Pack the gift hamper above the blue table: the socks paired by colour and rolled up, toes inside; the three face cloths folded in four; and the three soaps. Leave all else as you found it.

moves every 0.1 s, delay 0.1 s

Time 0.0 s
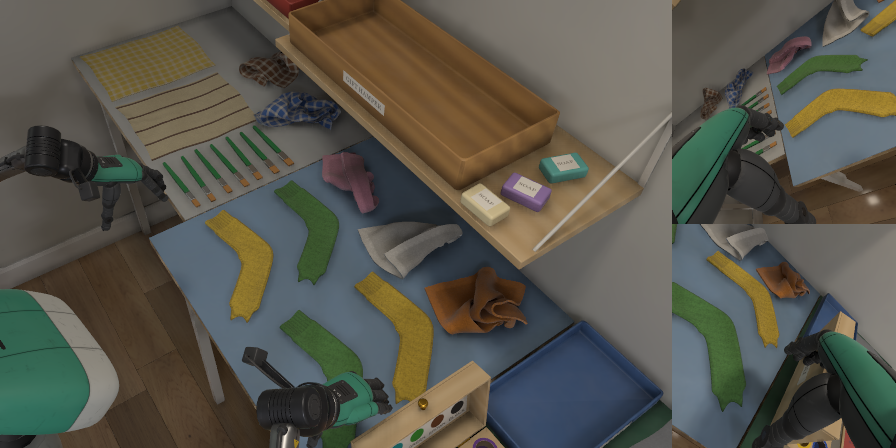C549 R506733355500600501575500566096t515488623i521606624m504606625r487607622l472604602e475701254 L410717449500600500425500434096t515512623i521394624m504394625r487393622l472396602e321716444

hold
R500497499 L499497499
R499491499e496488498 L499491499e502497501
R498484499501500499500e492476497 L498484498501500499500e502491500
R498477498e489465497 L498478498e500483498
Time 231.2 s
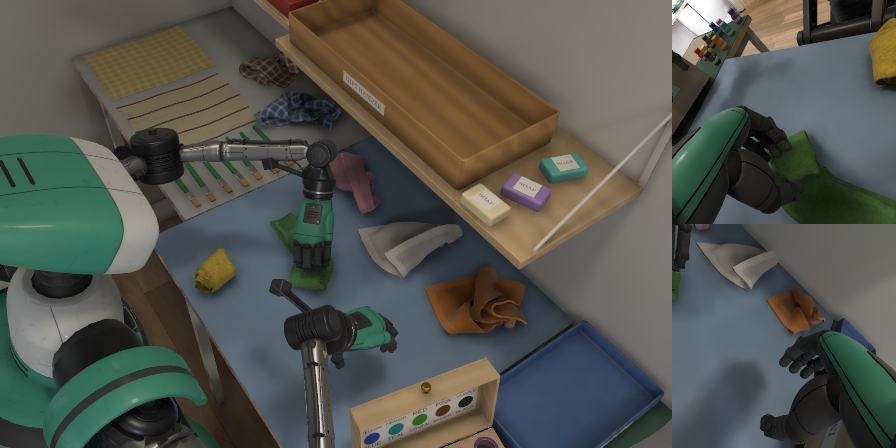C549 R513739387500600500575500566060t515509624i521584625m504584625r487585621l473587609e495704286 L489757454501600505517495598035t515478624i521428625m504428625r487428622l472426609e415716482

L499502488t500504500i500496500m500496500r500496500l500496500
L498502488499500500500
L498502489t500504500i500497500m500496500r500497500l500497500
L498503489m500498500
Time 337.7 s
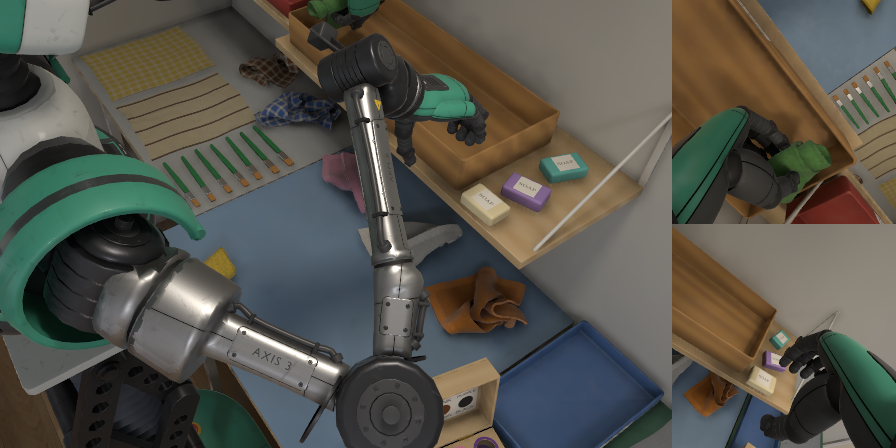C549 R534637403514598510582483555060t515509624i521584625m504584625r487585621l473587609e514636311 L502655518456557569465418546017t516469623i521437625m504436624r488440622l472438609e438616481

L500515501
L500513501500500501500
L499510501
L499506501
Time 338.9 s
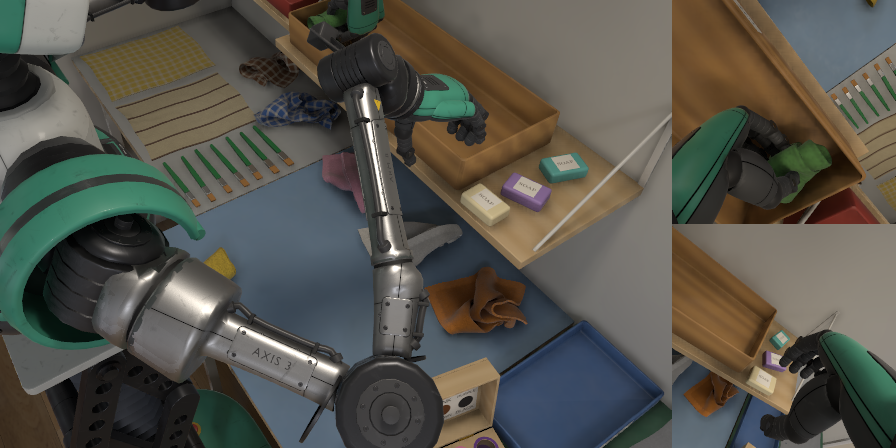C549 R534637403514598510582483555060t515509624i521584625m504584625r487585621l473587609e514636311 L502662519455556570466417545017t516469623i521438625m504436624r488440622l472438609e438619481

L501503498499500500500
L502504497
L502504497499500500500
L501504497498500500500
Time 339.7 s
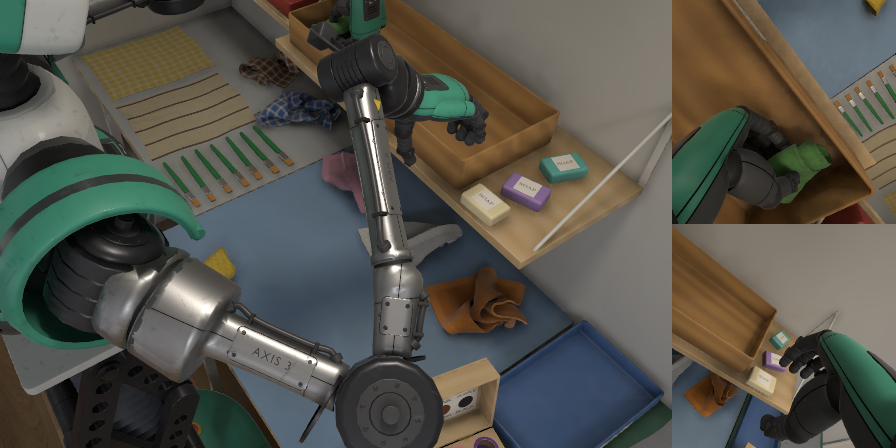C549 R534637403514598510582483555060t515509624i521584625m504584625r487585621l473587609e514636311 L503665517456561566465421550017t516469623i521437625m504436624r488440622l472438609e439620480

L501502498495500496500
L501502499495500497500
L501502499495500497500
L500502499495500497500
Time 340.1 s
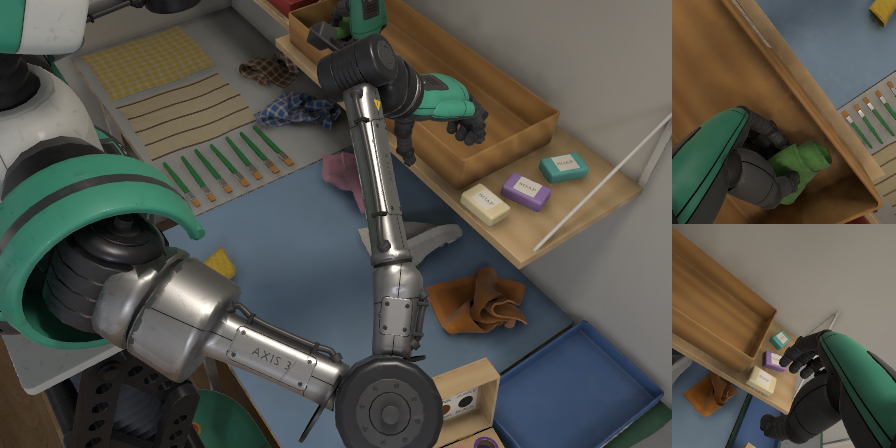C549 R534637403514598510582483555060t515509624i521584625m504584625r487585621l473587609e514636311 L504666516459567562461426555017t516469623i521437625m504436624r488440622l472438609e437621482

L500503500495500497500
L499503500496500497500
L499503500497500498500
L499503500498500499500
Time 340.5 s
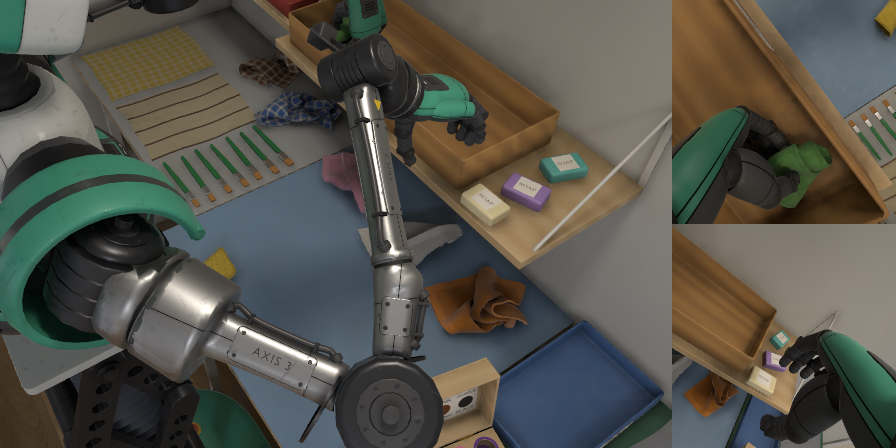C549 R534637403514598510582483555060t515509624i521584625m504584625r487585621l473587609e514636311 L504668515463573557458432560017t516469623i521437625m504436624r488440622l472438609e435622484

hold
Lt500496500
L500500500
Lr500501500l500501500
Lt500496499m500500501
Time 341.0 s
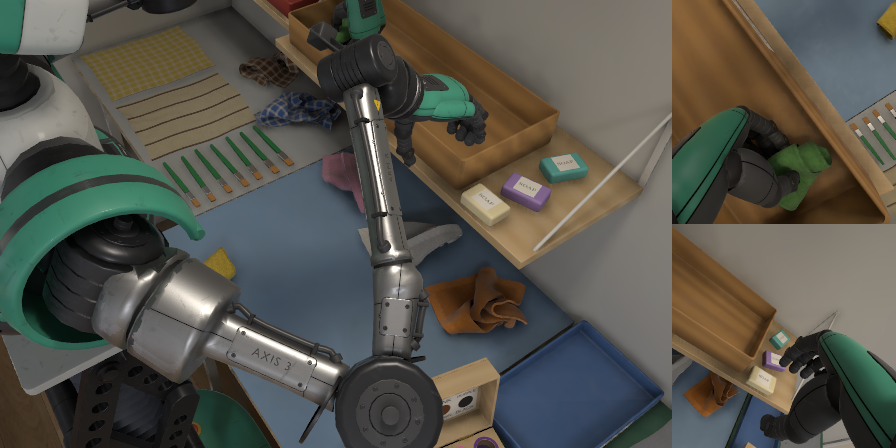C549 R534637403514598510582483555060t515509624i521584625m504584625r487585621l473587609e514636311 L504668515463574556458433561016t516468624i521437625m504437624r488440622l472438609e435622484

Li500503500r500502500l500501500
Lt500496499m500501500l500501500
Lt500496499
Lt500495499i500504499l500501500
Lm500501500
L500499500496500498500t500498499i500501499m500499500r500498500l500498500
L501498500493500497500t499503501i500497500m500497501r500493500l500493500
L501498500492500496500t499507501i500494500m500495501r500490500l500492500
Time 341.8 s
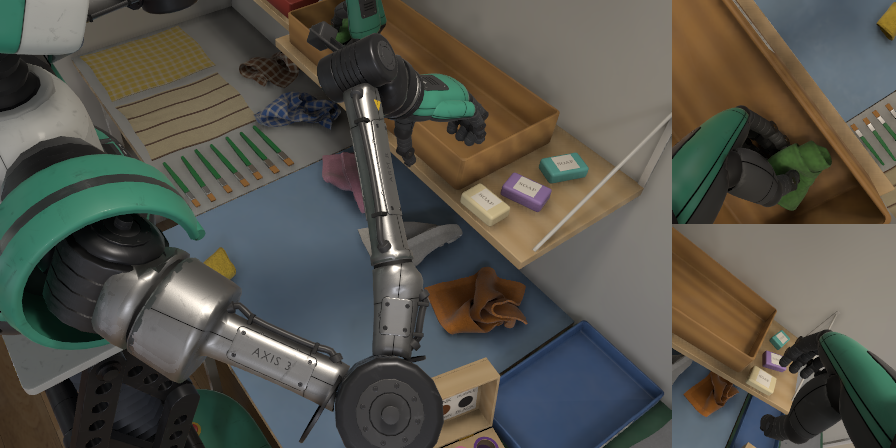C549 R534637403514598510582483555060t515509624i521584625m504584625r487585621l473587609e514636311 L504668515465577554456436563017t516468624i521437625m504436625r488440622l472438609e435622484

L500499499494500496500r500493500l500493500
L500499499495500497500t500508500i499494500m500495500r500494500l500493500
L500499499495500497500t500504500i499498500m500498500r500498500l500496500
L501498499495500497500t500508500i500496500m500495500r500495500l500494500
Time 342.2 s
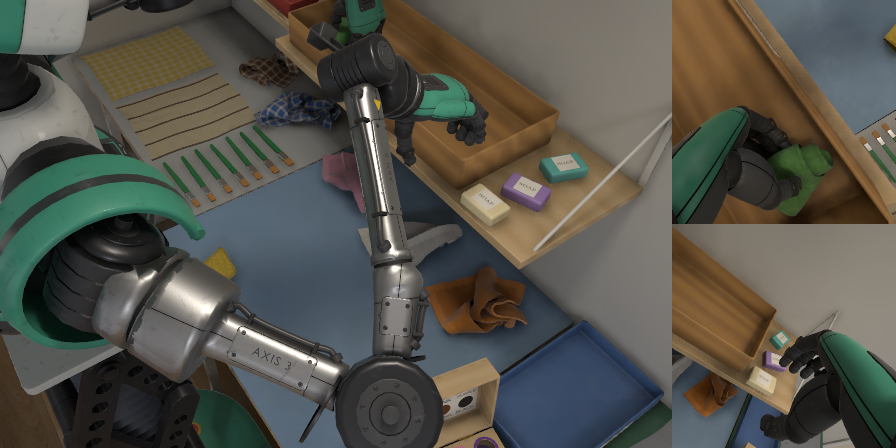C549 R534637403514598510582483555060t515509624i521584625m504584625r487585621l473587609e514636311 L505668515468583547454444568032t515477625i521430625m504430626r488430622l472429609e434623485

L501498499495500497500t500505500i500498500m500498500r500497500l500497500
L501499499496500497500t500508499i500495500m500495499r500495500l500495500
L501499498496500497500t500501500i500497500m500497500l500497500
L501498498497500498500t500502500i500495500m500495500r500495500l500495500
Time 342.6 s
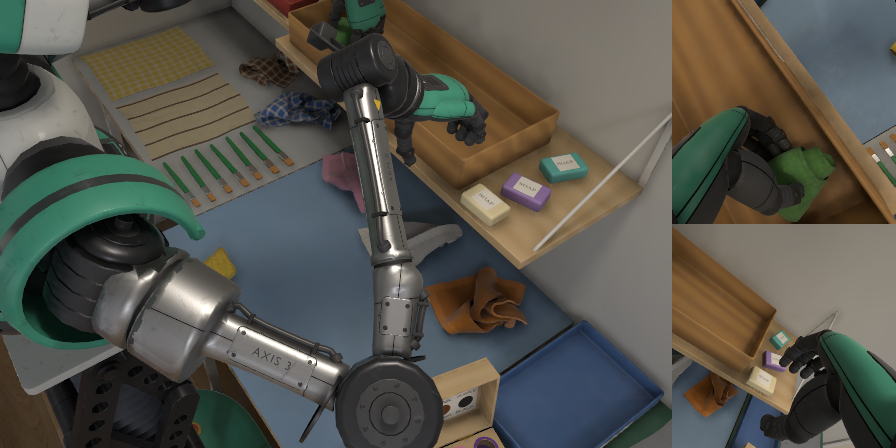C549 R534637403514598510582483555060t515509624i521584625m504584625r487585621l473587609e514636311 L505668514472586542451450571041t515483624i521427625m504427625r488426622l472424610e433623486

L500498499497500498500t500501500i500496500m500496500r500496500l500496500
L500497498497500498500t500503500i500496500m500496500r500496500l500496500
L501496499m500497500
L501494499498500499500t500503500i500497500m500497500r500497500l500497500
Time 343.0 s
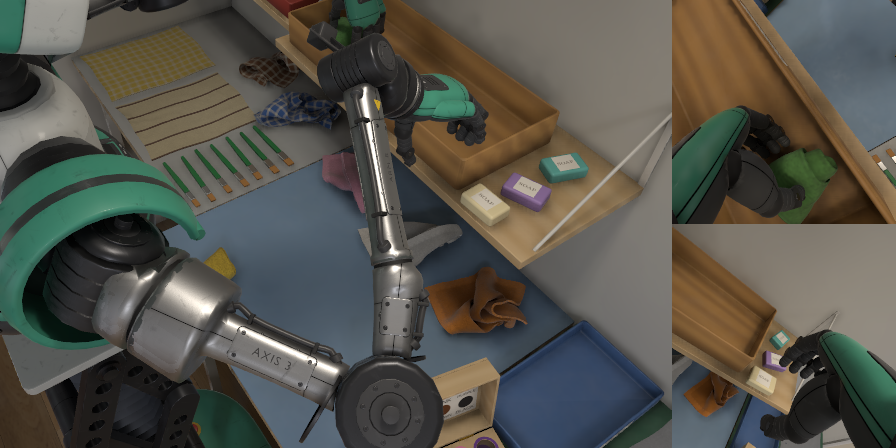C549 R534637403514598510582483555060t515509624i521584625m504584625r487585621l473587609e514636311 L506667513475589537450455574050t515486624i521421625m504421625r488420622l472418610e432623486

L500492499498500499500
L500492500498500499500
L500492500498500499500
L500492500498500498500
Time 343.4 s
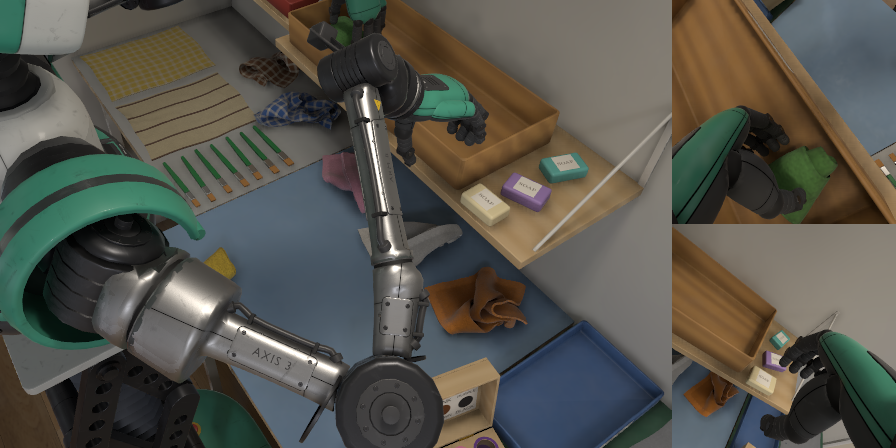C549 R534637403514598510582483555060t515509624i521584625m504584625r487585621l473587609e514636311 L506664513476591535449458575054t515488624i521419625m504419625r488418622l472416610e432622486

L500492500498500498500
L499493500497500498500
L499494499
L500496500
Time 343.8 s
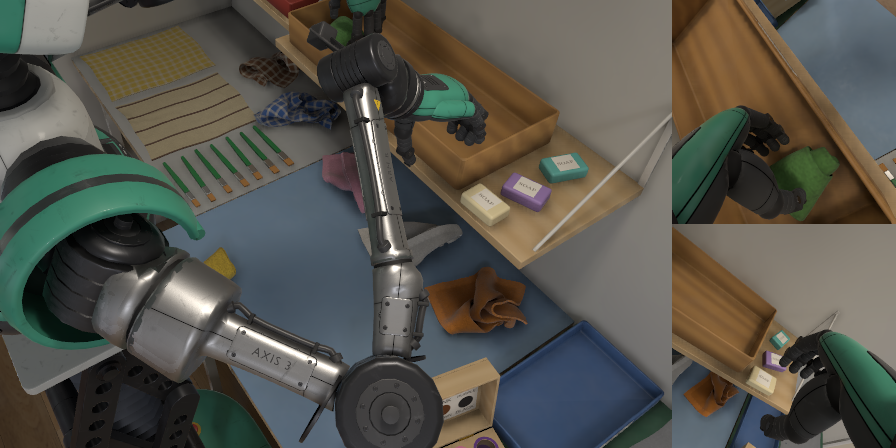C549 R534637403514598510582483555060t515509624i521584625m504584625r487585621l473587609e514636311 L506661513479593531448462577054t515488624i521418625m504418625r488418622l472416610e432621487

hold
hold
hold
hold
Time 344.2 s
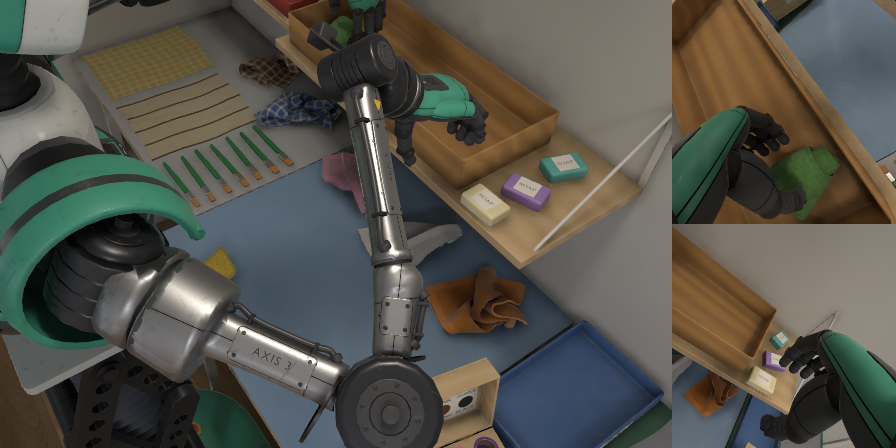C549 R534637403514598510582483555060t515509624i521584625m504584625r487585621l473587609e514636311 L506660512479593531448462577054t515488624i521418625m504418625r488418622l472416610e432621486

hold
L499492500
L499484499
L498476498
L497473497
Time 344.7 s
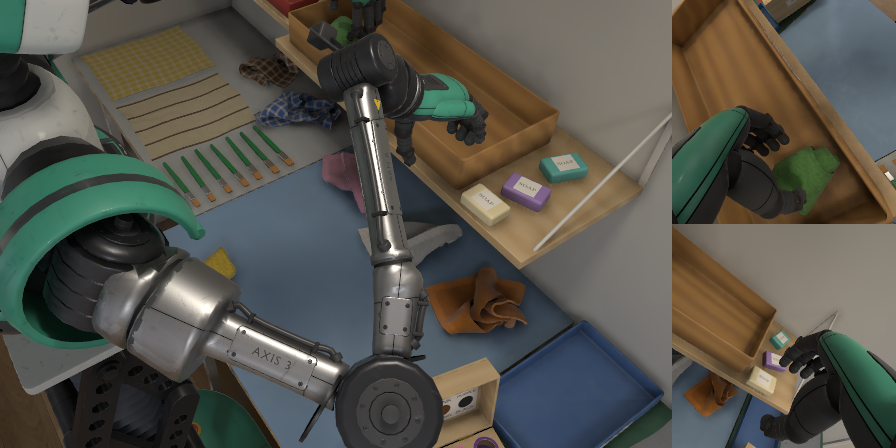C549 R534637403514598510582483555060t515509624i521584625m504584625r487585621l473587609e514636311 L506655512479593531448462577054t515488624i521418625m504418625r488418622l472416610e432618486

L494475496
L492481494499500500500
L487488488
L480492480e473508520
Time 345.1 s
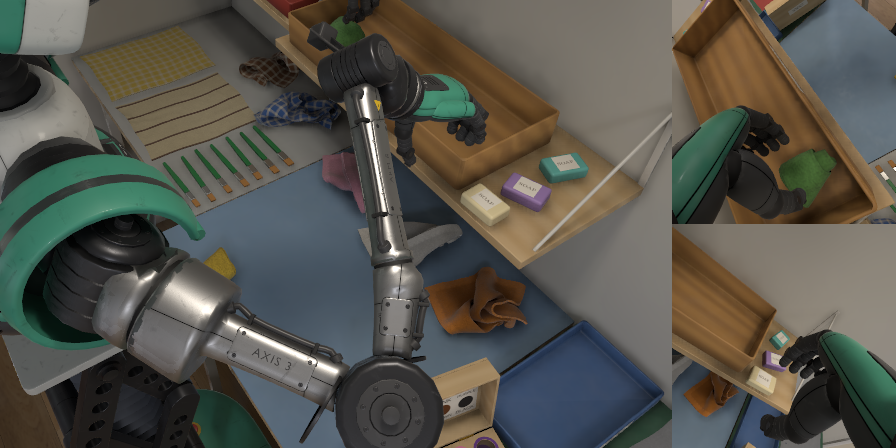C549 R534637403514598510582483555060t515509624i521584625m504584625r487585621l473587609e514636311 L504647510479593531448463577054t515488624i521418625m504418625r488418622l472416610e431616487

L472495471
L467497466
L467500465
L468504467
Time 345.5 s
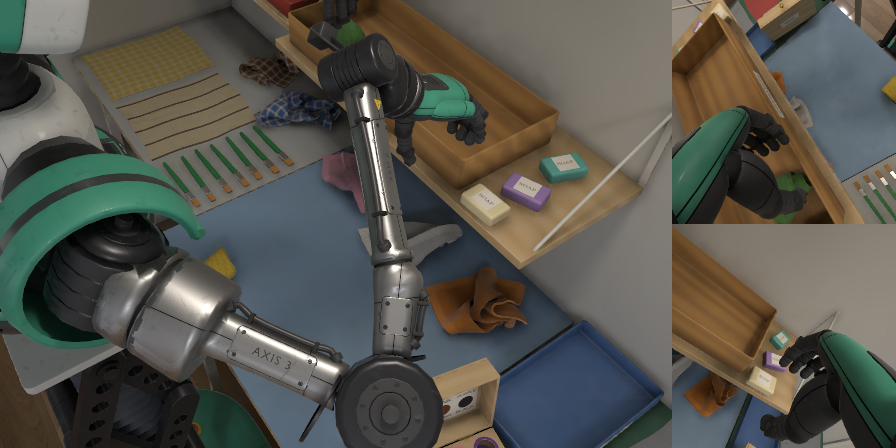C549 R534637403514598510582483555060t515509624i521584625m504584625r487585621l473587609e514636311 L490645496480593532448462577054t515488624i521418625m504418625r488418622l472416610e415622497

L470512468
L471518469e470512509
L471524470e471512507
L471528471e470512506
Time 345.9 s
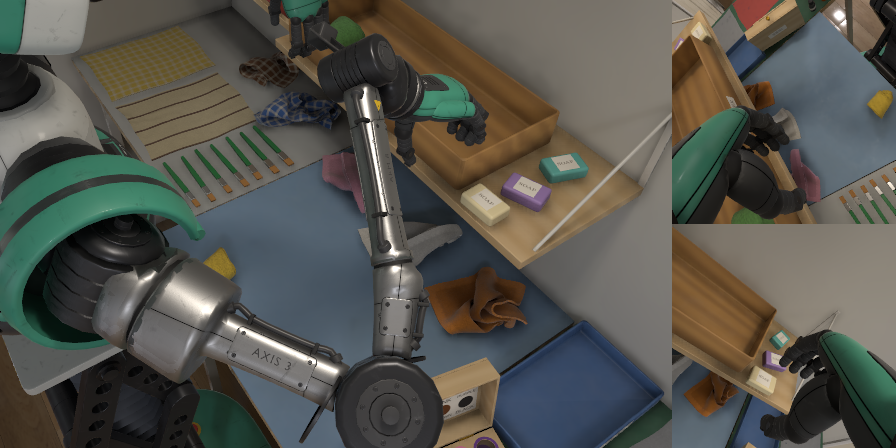C549 R534637403514599510582483555060t515509624i521584625m504584625r487585621l473587609e514636311 L478651483479592532448462576054t515488624i521418625m504418625r488418622l472416610e402628501

L474529473498499500500
L476530475t500501500i500499500m500499500r500499500
L479531477499497500500
L481534479500495501500
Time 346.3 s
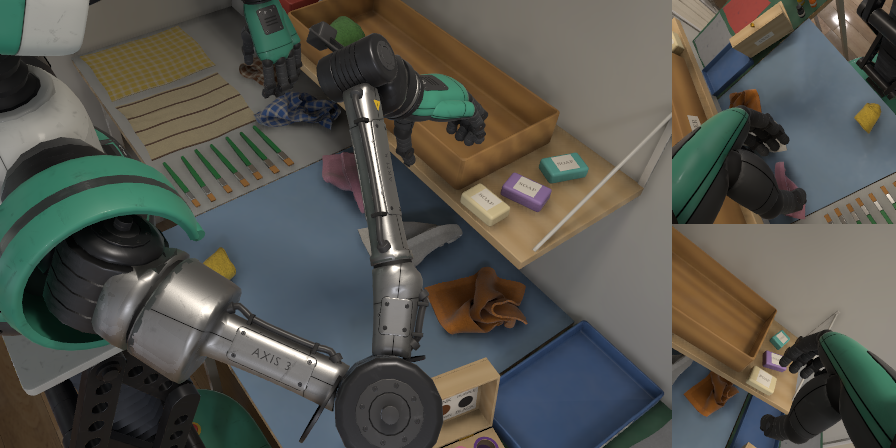C549 R534637403514598510582483555060t515509624i521584625m504584625r487585621l473587609e514637311 L469662474479593531447463576055t515488624i521418625m504418625r488418622l472416610e394631502

L482538480500494501500
L482541480499494500500l500499500
L482543481499494500500
L483544482500494500500
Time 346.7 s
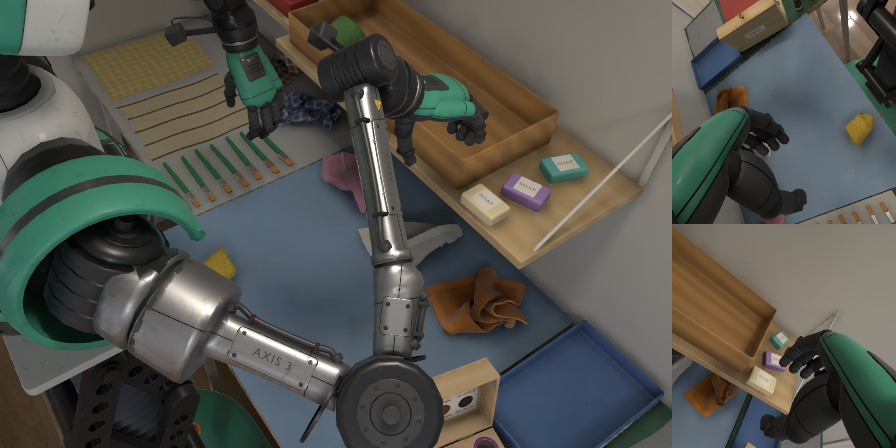C549 R534637403514598510582483555060t515509624i521584625m504584625r487585621l473587609e514637311 L461679465476593529441462571056t515489624i521418625m504418625r488417622l472415610e386636502

L485546483500494500500
L486546483500494500500t500501500i500499500m500499500r500499500
L486546484500494500500
L487545485500494500500
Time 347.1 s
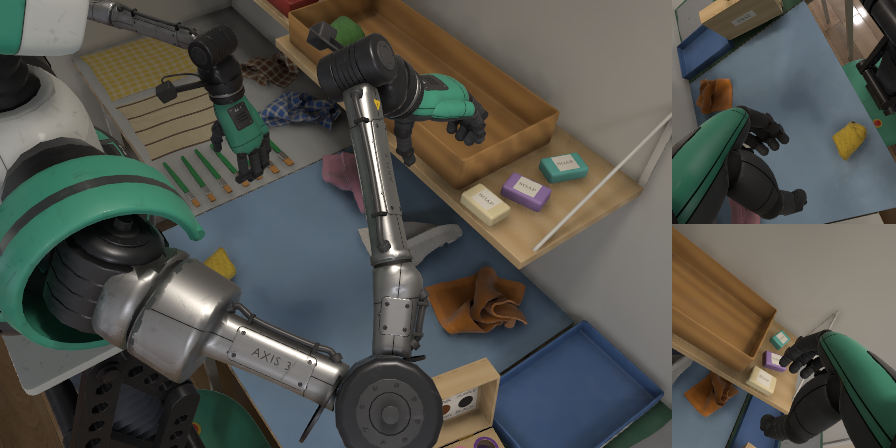C549 R534637403514598510582483555060t515509624i521584625m504584625r487585621l473587609e514637311 L455699458473592527435461565057t515489624i521417625m504417625r488417622l472415610e380642500

L488543486500494500500
L489541487500495500500l501499500e497511495
L490538488500496500500
L492535490500497500500
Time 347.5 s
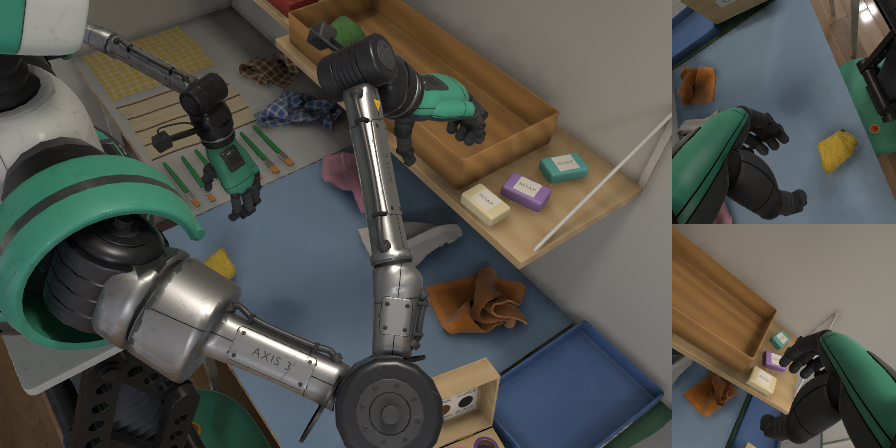C549 R534636403514598510582483555060t515509624i521584625m504584625r487585621l473587609e514636311 L450719452470592525429461559058t515489624i521417625m504417625r488417622l473414610e378649497

L492534490500498500500
L492532490
L493531491
L493530492
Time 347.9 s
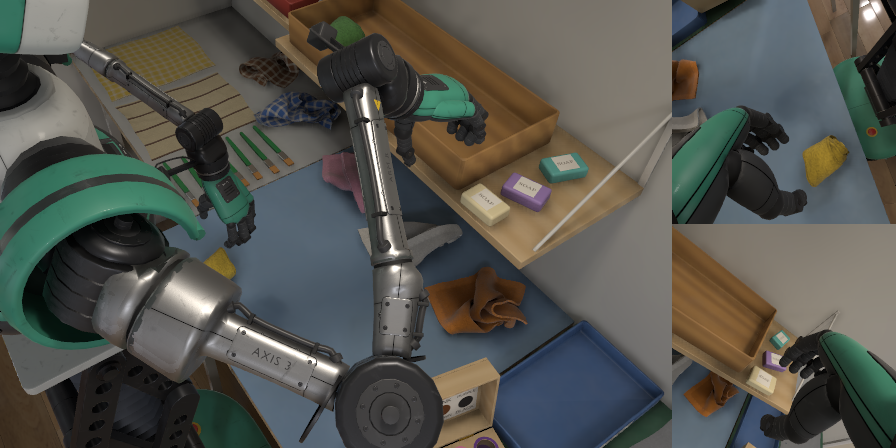C549 R534637403514598510582483555060t515509624i521584625m504584625r487585621l473587609e514636311 L447731448469592525429460558058t515489624i521417625m504417625r488417622l473414610e378653495

L494529491
L494528492
L495527493
L496525494
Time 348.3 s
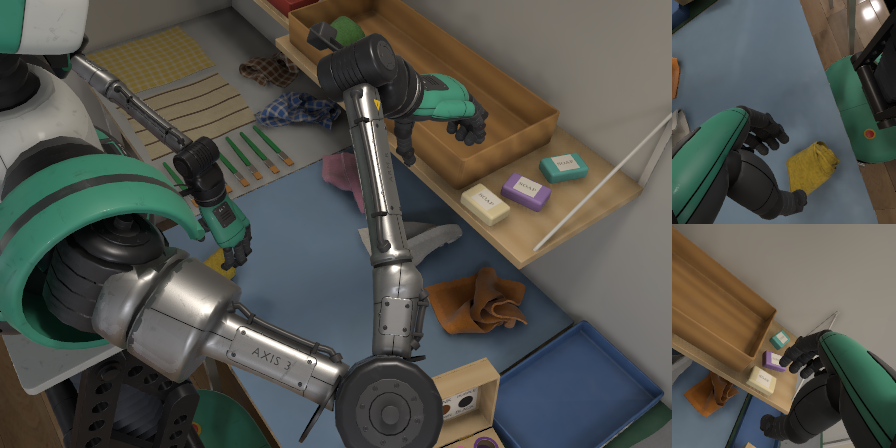C549 R534637403514598510582483555060t515509624i521584625m504584625r487585621l473587609e514636311 L444744445469592525428460558058t515489624i521417625m504417625r488417622l473414610e378658492

L497520496
L498514497
L499507499
hold
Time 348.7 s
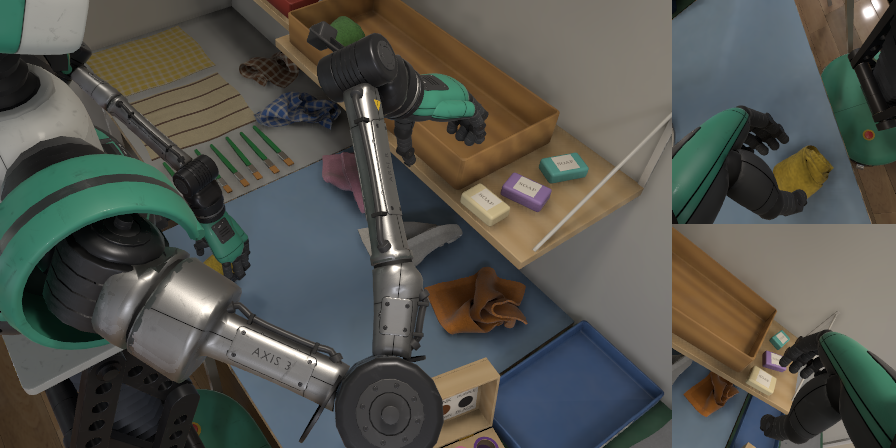C549 R534637403514598510582483555060t515509624i521584625m504584625r487585621l473587609e514636311 L443752443469592525428460558058t515489624i521417625m504417625r488417622l473414610e379663490

hold
L501503501t500499500r500501500l500502500
L502508503499500499500
L503510503t501495500i500503500m500501500
L503510503t500499500i500501500
